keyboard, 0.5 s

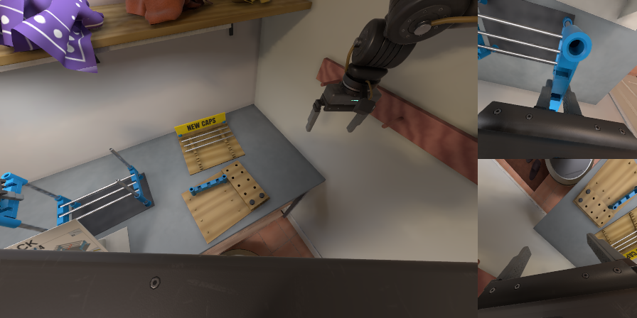R 265 334 345, 0 100 0, -100 0 2, 110. L -732 505 191, -13 97 22, -86 0 -51, 21. Base. Head 1 54. Camera 774, 0 82 57, 100 0 0

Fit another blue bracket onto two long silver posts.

L> a3 f21 s2 q1 x21
